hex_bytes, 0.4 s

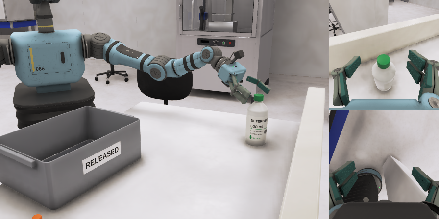R -636 436 786, -8 99 -10, -99 -9 -12, 120. L 297 318 1054, 57 44 -69, -77 0 -64, 104. Camera 1390, 0 33 94, 100 1 0

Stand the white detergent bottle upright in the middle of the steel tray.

8008008008008008000006D37F88CE80D7FE7FA22D
